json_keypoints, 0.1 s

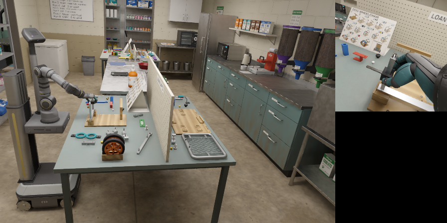R 420 -108 129, 17 50 -85, 98 -6 16, 23, tips 13 20 105, 18 57 105, 4 57 106. Base. Camera 659 -1951 831, 18 91 -38, 98 -16 8
{"arm": {"points": [399.7, -168.3, 230.8, 399.0, -106.7, 125.6, 441.8, -109.5, 132.6], "thumb": [13.2, 20.4, 104.8], "index": [18.0, 56.5, 105.2], "middle": [3.7, 56.5, 105.5]}, "base": [0.0, 0.0, 0.000]}

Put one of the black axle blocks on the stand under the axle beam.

{"arm": {"points": [399.5, -168.1, 201.7, 406.1, -107.1, 97.7, 434.2, -108.9, 102.3], "thumb": [14.2, 35.3, 101.0], "index": [17.8, 48.0, 102.6], "middle": [3.2, 50.1, 103.7]}, "base": [0.0, -0.1, 0.000]}
